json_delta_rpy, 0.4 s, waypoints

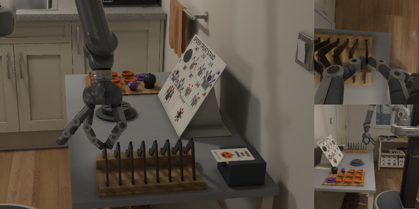R 414 -476 124, -1 -39 -92, -100 2 0, 1, tips 0 -13 175, 30 124 158, 0 11 178, -30 120 161. Base. Camera 263 -1825 781, 20 91 -37, 98 -21 3

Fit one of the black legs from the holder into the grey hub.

{"arm": {"position": {"x": -1.1, "y": 3.7, "z": 22.8}, "rotation": {"roll": 0.0, "pitch": 0.0, "yaw": 0.5}, "grip": 0.00, "thumb": {"thumb_x": 0.0, "thumb_y": 26.0, "thumb_z": -15.0}, "index": {"index_x": 0.0, "index_y": -12.9, "index_z": 10.2}, "middle": {"middle_x": 0.0, "middle_y": -40.0, "middle_z": -26.0}, "ring": {"ring_x": 0.0, "ring_y": -10.0, "ring_z": 7.6}}, "base": {"forward": 0.2, "left": 0.0, "turn_left": 0.0}}
